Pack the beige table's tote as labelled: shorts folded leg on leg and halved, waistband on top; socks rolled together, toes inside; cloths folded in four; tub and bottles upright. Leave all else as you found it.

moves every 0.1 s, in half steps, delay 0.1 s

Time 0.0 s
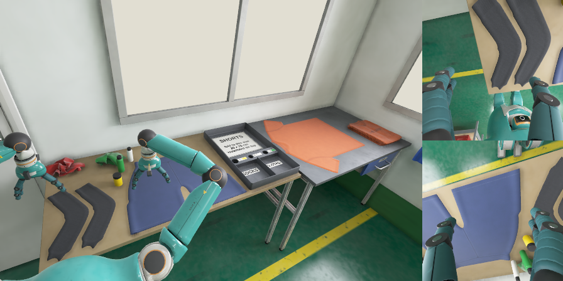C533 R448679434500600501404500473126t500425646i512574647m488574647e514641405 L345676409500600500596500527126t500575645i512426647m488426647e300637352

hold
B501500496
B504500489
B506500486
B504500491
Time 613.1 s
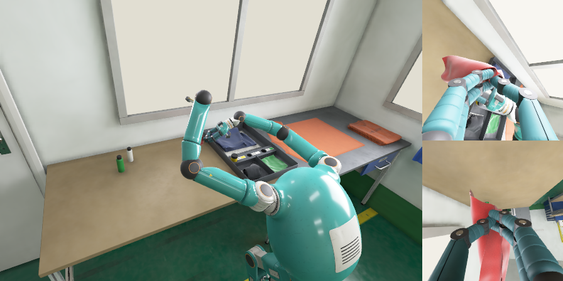C533 R507679529421555475530500405000t500498644i512501647m488501646e624670546 L495632520494566574545435562000t500504643i512494645m488495645e492647425

R513500508498496507500t500495501i500505500m500505500 L505488489
R515500511498496507500t500494501i500505500m500505500 L503484488
R515502511498496507500t500489500i500509500m500509500 L502484486
R514502509498496507500t500493500i500506500m500506500 L504484485
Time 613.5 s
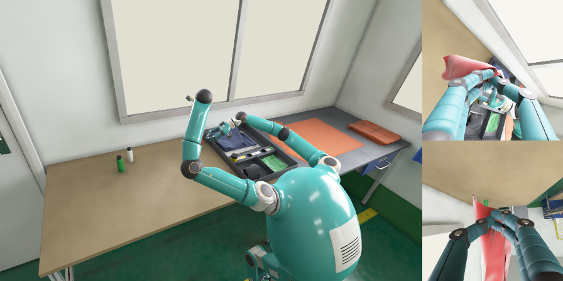C533 R510679531419552472532500405000t500493645i512506647m488506646e628674548 L496629517494566575545435562000t500504643i512494645m488495645e492646424

R514502509496496508500t500493500i500507500m500507500 L504484485
R511502509497496510500t500495500i500506500m500506500 L503482488
R509502509499496508500 L503482488
R508504507498496507500t500496500i500504500m500504500 L504484485
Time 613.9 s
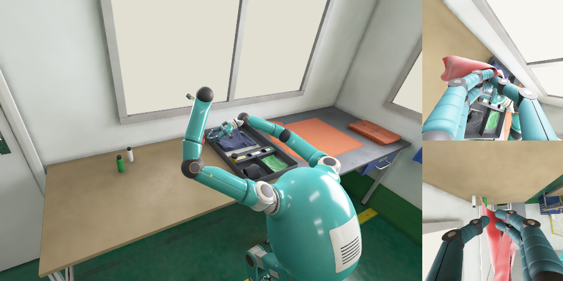C533 R513680533417545468536501407014t500484645i512515647m488515646e632678551 L497625514494566575545435562000t500504643i512494645m488495645e493645424

R508504507496496508500t500498501 L504484485
R505504506496496508500t500497501i500503500m500503500 L503484488
R505506506498496507500 L503484488
R505508506498496507500t500497500i500504500m500503500 L505484486
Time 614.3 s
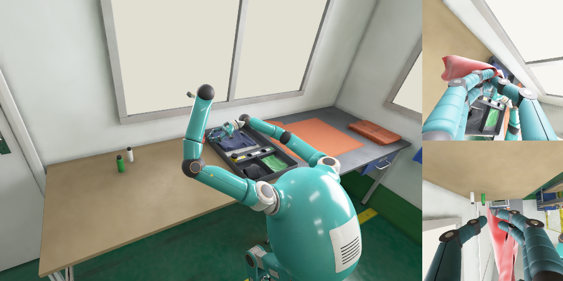C533 R514681534415540465538500408019t500481646i512517647m488518646e634683551 L497622511494566575545435562000t500504643i512494645m488495645e494644424

R503508508496496508500 L505484486
R500510507496496508500t500496500i500504500m500504500 L505482486
R500510507496496508500e504516499 L502482486
R500510507498496507500e504512499 L502486486
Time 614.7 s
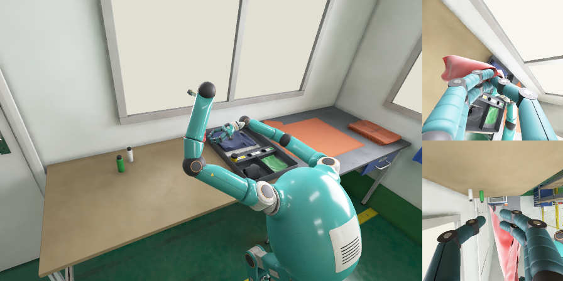C533 R514683536414534461541500409026t500478646i512521647m488521646e635688551 L498618508494566575545435562000t500504643i512494645m488495645e494642424

R501508504498496504500e498516497 L503490490
R498506501m500501500e496516495 L501494494
R498500501498500501500e499504498
R500502500e501498502
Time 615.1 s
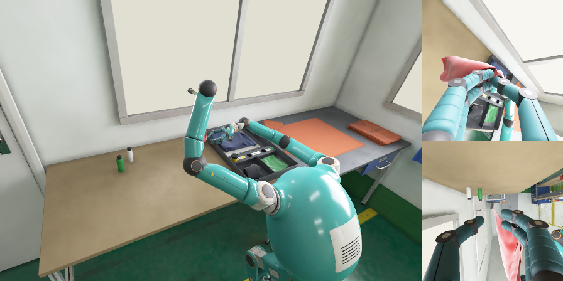C533 R514684536414531459543500410029t500476646i512523647m488523646e634690551 L499616506494566575545435562000t500504643i512494645m488495645e495641424

hold
hold
hold
hold
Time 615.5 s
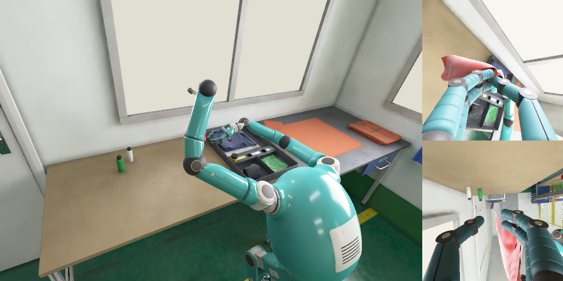C533 R514684536414531459543500410029t500476646i512523647m488523646e634690551 L499616506494566575545435562000t500504643i512494645m488495645e495641424

hold
hold
hold
hold
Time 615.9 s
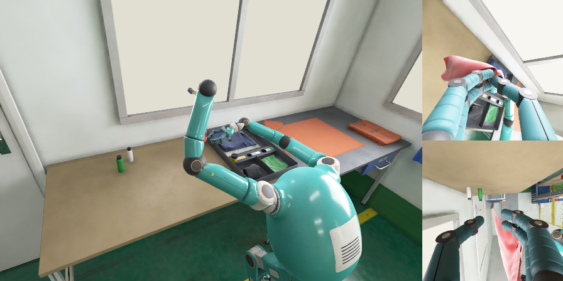C533 R514684536414531459543500410029t500476646i512523647m488523646e634690551 L499616506494566575545435562000t500504643i512494645m488495645e495641424

hold
hold
hold
hold
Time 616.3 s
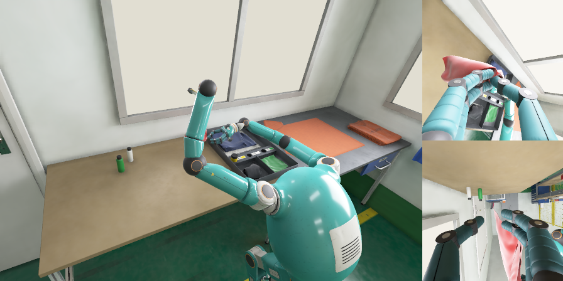C533 R514684536414531459543500410029t500476646i512523647m488523646e634690551 L499616506494566575545435562000t500504643i512494645m488495645e495641424

hold
hold
hold
hold
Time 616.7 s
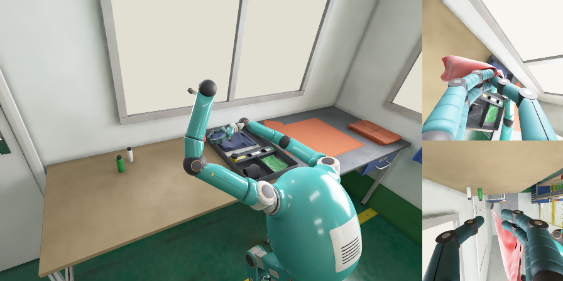C533 R514684536414531459543500410029t500476646i512523647m488523646e634690551 L499616506494566575545435562000t500504643i512494645m488495645e495641424

hold
R496502495501504502500
R493504490500508503500
R488508487498512504500
R485510483498514504500m500499500
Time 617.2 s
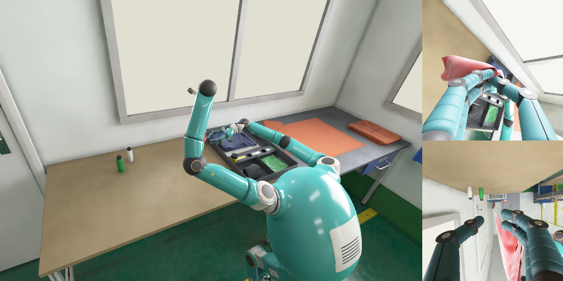C533 R513684535412530463539500408029t500476646i512523647m488523646e635690551 L499616506494566575545435562000t500504643i512494645m488495645e495641424

R486510481499516506500
R486510481499518506500
R484510482499518506500
R486510481498516507500t500501500
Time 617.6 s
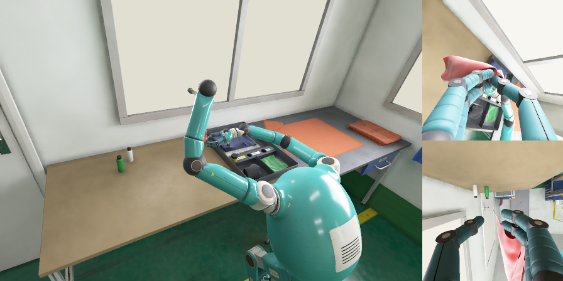C533 R509687531407526474527501404029t500476646i512523647m488522646e636689552 L499616506494566575545435562000t500504643i512494645m488495645e495641424

R486510478496516505500e493494498
R487510479498516504500e489500495
R488506484498512504500e491510494
R493504490498508504500
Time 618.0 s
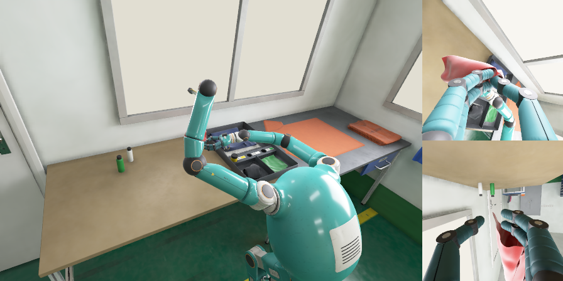C533 R506689527404522485516501401028t500477646i512523647m488522646e634689551 L499616506494566575545435562000t500504643i512494645m488495645e495641424

hold
hold
hold
hold
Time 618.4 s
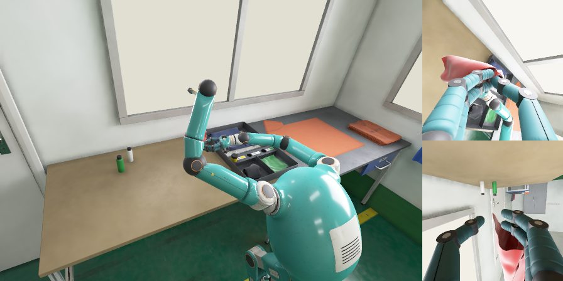C533 R506689527403520487513500401028t500477646i512523647m488522646e634691551 L499616506494566575545435562000t500504643i512494645m488495645e495641424

R493500500
R486498501500498497500i500499500m500499500
R478496497500496497500
R473496497499494496500t500501500m500499500
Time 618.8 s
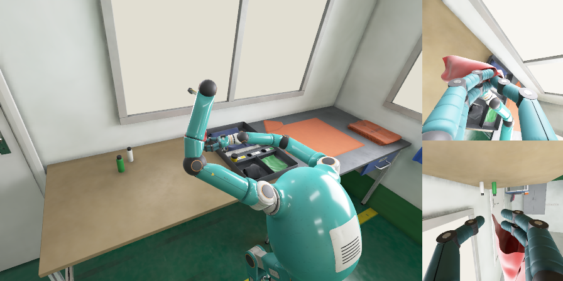C533 R503688526403521486515500401028t500477646i512522647m488522646e631688550 L499616506493566575545435562000t500504643i512494645m488495645e495641424

R472494498501494494500i500499500
R472492498502496496500
R472492496i500499500
R472492496t500501500
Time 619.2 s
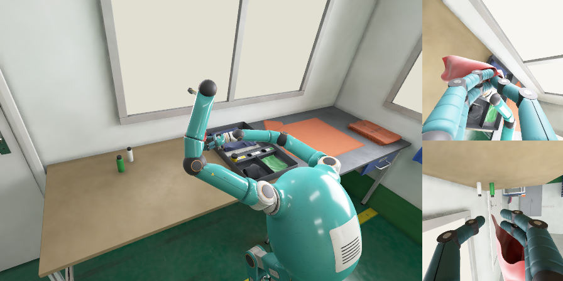C533 R496687526405524482518500402026t500478646i512521647m488521646e626682547 L499616506493566575545435562000t500504643i512494645m488495645e495641424

R472488496i500499500m500499500
R475488496
R482490496
R488492497
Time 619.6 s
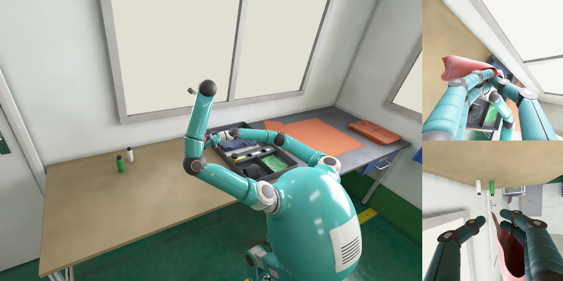C533 R491685525405524482518500402024t500479645i512520647m488520646e620680544 L499616506493566575545435562000t500504643i512494645m488495645e495641424

hold
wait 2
Rt500502500i500499500m500499500
Rt500508497i500494498m500495498
Rt500502500i500498500m500499500
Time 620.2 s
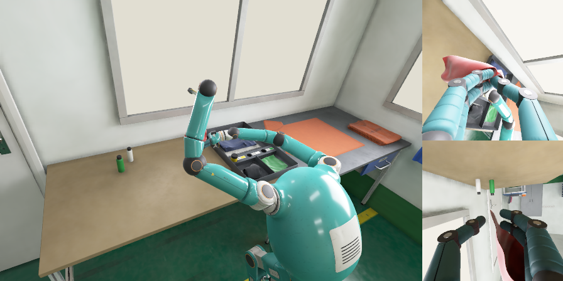C533 R490684525405524483518500402021t500481645i512519646m488519646e620680543 L499616506494566575545435562000t500504643i512494645m488495645e495641424

Rt500508497i500493498m500494498
Rt500498501i500500501m500499501
Rt500503500i500498500m500498500
Rt500499502i500499501m500500501
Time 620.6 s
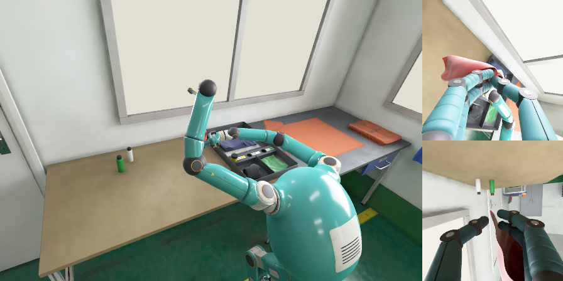C533 R490684525405524483518500402014t500485645i512515646m488516646e620680543 L499616506494566575545435562000t500504643i512494645m488495645e495641424

Rt500502500i500498500m500499500
Rt500510496i500492497m500492498
Rt500501500i500499500m500500501
Rt500506498i500496499m500496499
Rt500497503i500501502m500500502
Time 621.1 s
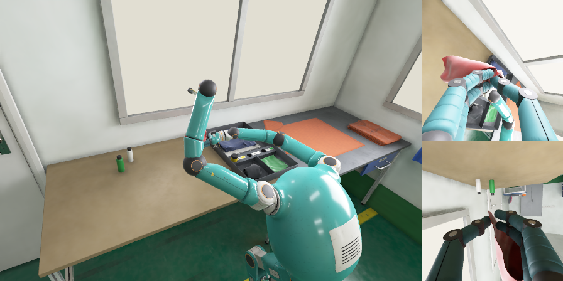C533 R490684525405524483518500402006t500489644i512512645m488513646e620680543 L499616506494566575545435562000t500504643i512494645m488495645e495641424

Rt500502500i500498500m500497500
Rt500509496i500492497m500491497
Rt500501500i500499500m500499500
Rt500505499i500496499m500496499
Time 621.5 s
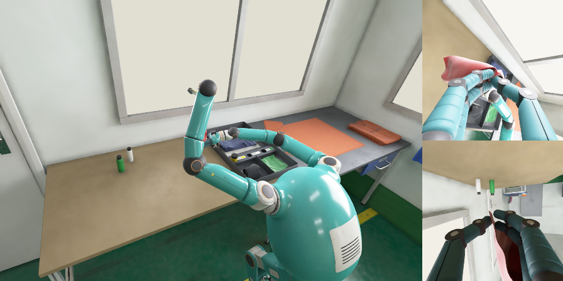C533 R490684525405524483518500402000t500494642i512508644m488508645e620680543 L499616506494566575545435562000t500504643i512494645m488495645e495641424

R502502499t500498503i500499502m500499502
Rt500500502m500498501
R501500502t500501502i500498501m500497501
Rt500503501i500496500m500495500
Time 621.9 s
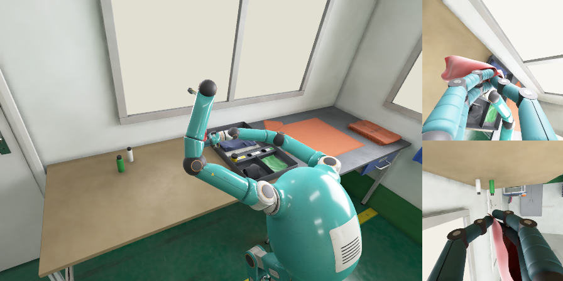C533 R491684525405524483518500402000t500493645i512507646m488507647e620680543 L499616506494566575545435562000t500504643i512494645m488495645e495641424

Rt500504500i500495500m500495500
Rt500506500i500495500m500494500
Rt500502499i500494499m500493499
Rt500511494i500492496m500490495
Rt500521488i500484492m500482491
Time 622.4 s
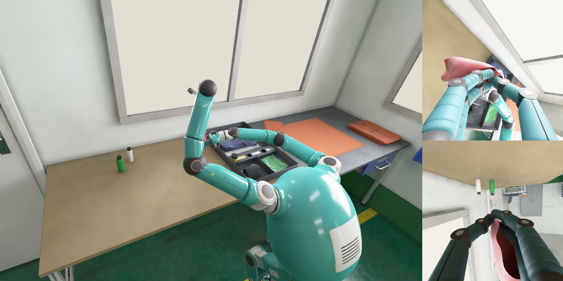C533 R491684525405524483518500402000t500493647i512504647m488505648e620680543 L499616506494566575545435562000t500504643i512494645m488495645e495641424

Rt500529483i500479489m500478488
hold
Rt500527484i500482490
hold
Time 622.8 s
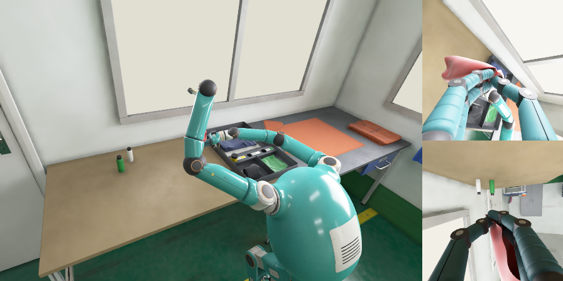C533 R491684525405524483518500402000t500495646i512500646m488505648e620680543 L499616506494566575545435562000t500504643i512494645m488495645e495641424

hold
hold
hold
hold
hold
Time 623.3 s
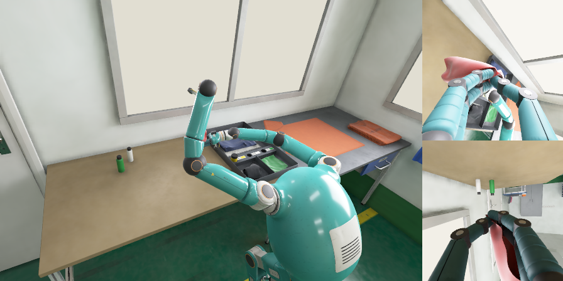C533 R491684525405524483518500402000t500495646i512500646m488505648e620680543 L499616506494566575545435562000t500504643i512494645m488495645e495641424

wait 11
R501500502 L503500500 B500501500
R504500502 L504500502 B500502500
R504500502 L505498504 B500503500
R505500504 L507498502 B500503500
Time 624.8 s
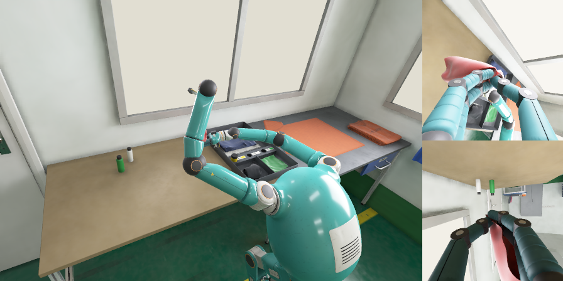C533 R491684525405524483518500402000t500495646i512500646m488505648e620680543 L499616506494566575545435562000t500504643i512494645m488495645e494641424

R508500504 L508500504 B500504500
R511500505 L509500506 B500505500
R511500505 L509500506 B500506500
R512500506 L512500506 B500507500
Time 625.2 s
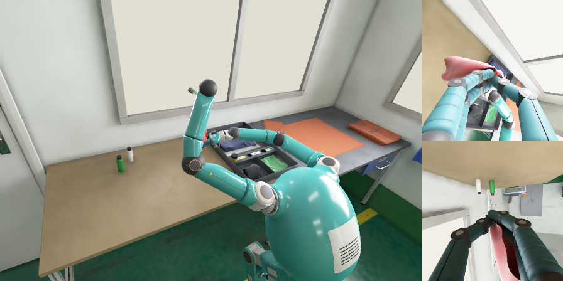C533 R491684525405524483518500402000t500495646i512500646m488505648e620680544 L499616506493566574545435562000t500504643i512494645m488495645e492641424

R513500508 L513500508 B500508500
R514500509 L516500508 B501509500
R516500508 L516500508 B501509500
R517500510 L517500510 B500510500
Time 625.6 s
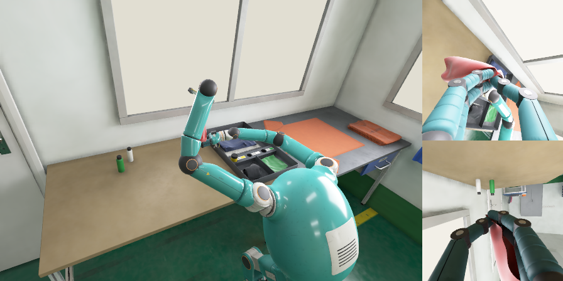C533 R491684525405524483518500402000t500495646i512500646m488505648e620681544 L499616506493566575545435562000t500504643i512494645m488495645e489640424

R520500510 L520500510 B500511500
R520500507 L520500510 B500511500
R518502511 L518500511 B500512500
R522502513e521494512 L522500513 B500513500
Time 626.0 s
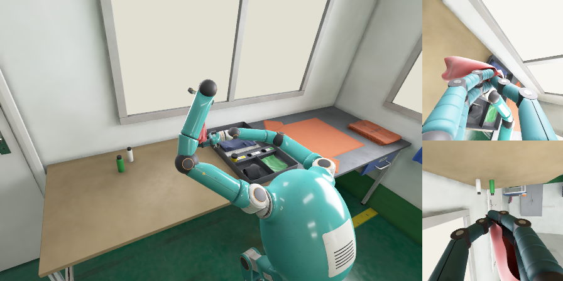C533 R491684525405524483518500402000t500495646i512500646m488505648e620681544 L499616506493566575545435562000t500504643i512494645m488495645e486639424

R524500512 L524500512 B501513500
R524498512 L525500511 B501514500
R523500515 L525500514 B500514500
R525500514 L525500514 B500515500
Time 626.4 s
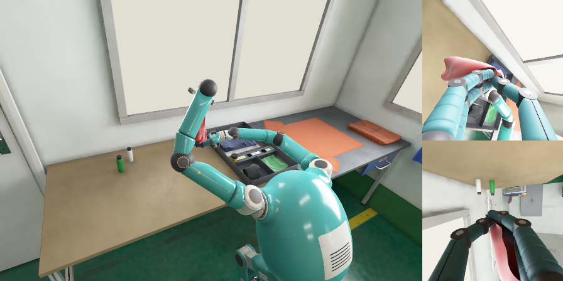C533 R491684525405524483518500402000t500495646i512500646m488505648e620680544 L499616506493566574545435562000t500504643i512494645m488495645e481638424

R528500512 L528500514500502500500 B500515500
R528500514 L526500516 B501515500
R526500516 L526500516 B501516500
R527502517 L529500516 B500516500
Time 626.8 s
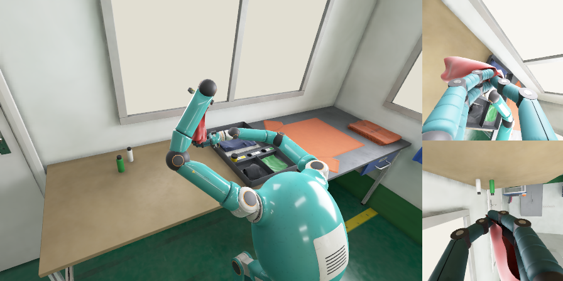C533 R491684525405524483518500402000t500495646i512500646m488505648e620681543 L499616506494567574545435561000t500504643i512494645m488495645e477636424

R528502514 L528500514e510488510 B500517500
R531498515 L531498515 B500517500
R529498516 L529500516 B501517500
R529500516 L530502518 B501517500
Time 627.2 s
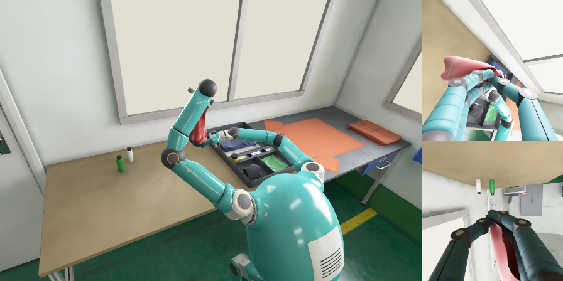C533 R491684525405524483518500402000t500495646i512500646m488505648e620682542 L499616506494566574545435561000t500504643i512494645m488495645e472634424

R529502516 L530500518 B501517500
R530500518 L529500516 B500517500
R531498515e529498506 L531500515 B500517500
R529500516e534498505 L531500515 B500517500
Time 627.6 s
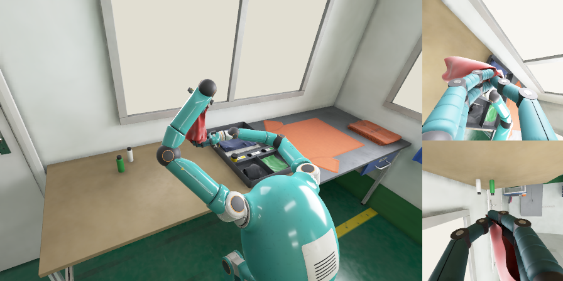C533 R491684525405524483518500402000t500495646i512500646m488505648e620682540 L499616506494567574545435561000t500504643i512494645m488495645e468632425

R529500516e528502504 L529500516 B501516500
R529502516e525506504 L529500516 B501516500
R527502517e530506503 L529500516 B500516500
R528498514 L528498514 B500516500
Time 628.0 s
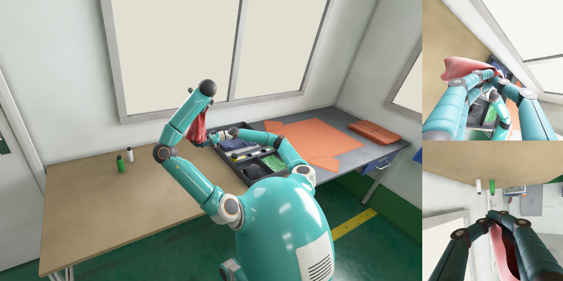C533 R491684525405524483518500402000t500495646i512500646m488505648e620683537 L499616506494567574545435562000t500504643i512494645m488495645e465630425

R528498514 L528498514 B500516500
R526502516 L526500516 B501516500
R526500516 L526502516 B501515499
R525500514 L525500514 B500515499
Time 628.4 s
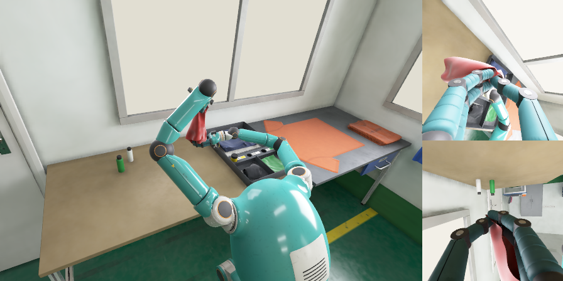C533 R491684525405524483518500402000t500495646i512500646m488505648e620685534 L499616506494567574545435562000t500504643i512494645m488495645e462629426

R525500514 L527498513 B500514500
R523500511 L525498511 B500514501
R522500513 L522500513 B500513500
R521500512 L521502512 B501513500
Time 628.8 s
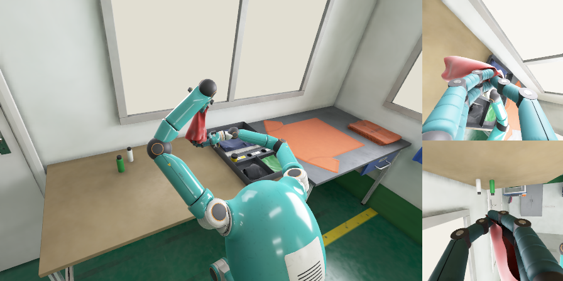C533 R491684525405524483518500402000t500495646i512500645m488505648e619686531 L499616506494567574545435561000t500504643i512494645m488495645e460627427

R523500511e522500499 L521500512 B501512500
R521502512e522498499 L519500513 B500511500
R517500510 L520500510 B500510500
R516498508 L518500507 B500510500
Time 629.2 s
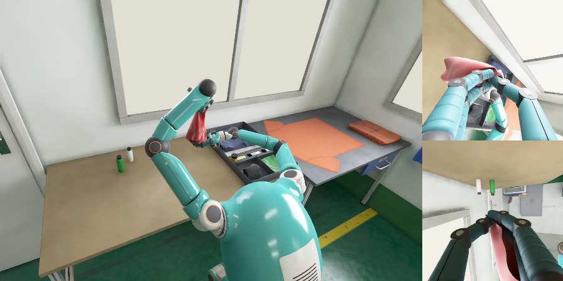C533 R491684525405524483518500402000t500495646i512500645m488505648e619686528 L499616506494567574545435561000t500504643i512494645m488495645e458626427

R516500508 L516500508 B500509500
R514500509 L513500508 B500508500
R513500508 L513498508 B501508500
R512500506 L513500508 B501507500
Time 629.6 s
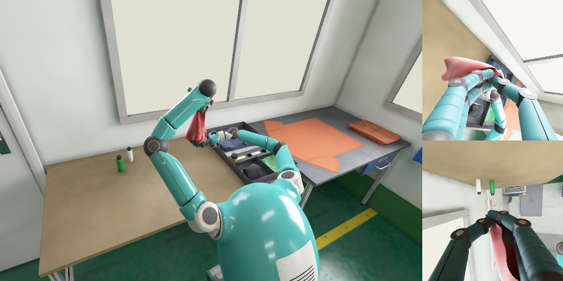C533 R491684525405524483518500402000t500495646i512500645m488505648e618687526 L499616506494567574545435561000t500504643i512494645m488495645e457625427

R509500506 L509502506 B500506500
R509500506 L510500503 B500505500
R510500503 L510498503 B500504500
R507500502 L505500504 B500503500
